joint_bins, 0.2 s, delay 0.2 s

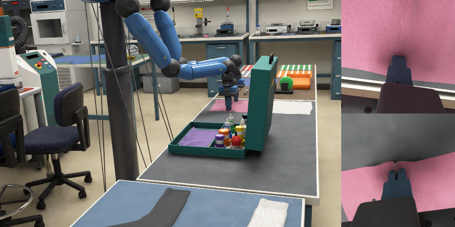R joints -39 25 66 0 -91 131, 473 103 13, 0 0 -100, -100 3 0, 2. L joints 12 8 90 0 -98 -104, 480 298 13, 0 0 -100, -100 4 0, 0. Torso joints 737. Base. Camera 870 -1913 586, -33 90 -28, 94 32 -6

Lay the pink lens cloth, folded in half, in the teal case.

128 128 128 128 128 128 12 128 128 131 127 126 128 109 128 128 128 128
